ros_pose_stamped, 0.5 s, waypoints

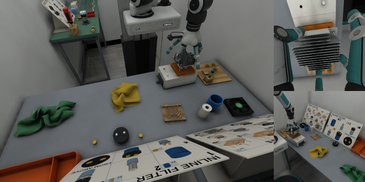R 380 160 158, -1 -1 -100, -51 86 0, 100, tips 0 -60 147, 89 -29 145, 33 45 147, -35 46 147, -99 -32 140. Base. Camera 908 -185 578, -64 8 -76, 20 98 -6
pose: {position: {x: 0.3804, y: 0.1604, z: 0.1584}, orientation: {x: 0.263, y: -0.965, z: 0.002, w: 0.008}}
gripper: {position: 0.1003}
thumb: {thumb_x: 0.0000, thumb_y: -0.0604, thumb_z: 0.1467}
index: {index_x: 0.0890, index_y: -0.0291, index_z: 0.1453}
middle: {middle_x: 0.0335, middle_y: 0.0450, middle_z: 0.1466}
ring: {ring_x: -0.0352, ring_y: 0.0460, ring_z: 0.1467}
little: {little_x: -0.0994, little_y: -0.0325, little_z: 0.1403}
base: {forward: 0.0000, left: 0.0000, turn_left: 0.000}

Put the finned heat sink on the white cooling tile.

pose: {position: {x: 0.3810, y: 0.1601, z: 0.1176}, orientation: {x: 0.262, y: -0.965, z: 0.001, w: 0.007}}
gripper: {position: 0.0860}
thumb: {thumb_x: -0.0010, thumb_y: -0.0484, thumb_z: 0.1457}
index: {index_x: 0.0895, index_y: -0.0292, index_z: 0.1449}
middle: {middle_x: 0.0289, middle_y: 0.0407, middle_z: 0.1459}
ring: {ring_x: -0.0257, ring_y: 0.0319, ring_z: 0.1447}
little: {little_x: -0.1000, little_y: -0.0325, little_z: 0.1402}
base: {forward: 0.0000, left: 0.0000, turn_left: 0.001}
